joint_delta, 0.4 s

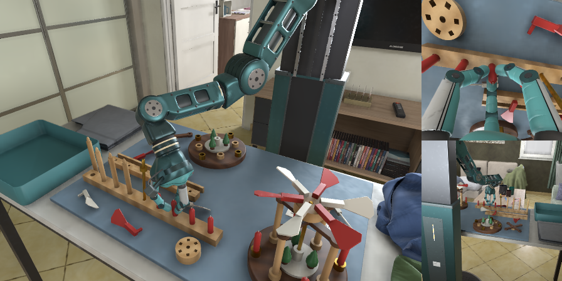R joints 30 28 59 40 -94 80, 497 -157 66, 0 0 -100, -34 -94 0, 12, tips 0 -13 153, 14 8 153, -12 7 153. Torso joints 777. Base. Camera 892 179 566, -74 -43 -52, -51 86 1

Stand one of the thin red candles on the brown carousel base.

R500501492500506496488t500512494i484492491m515491491 B500500500
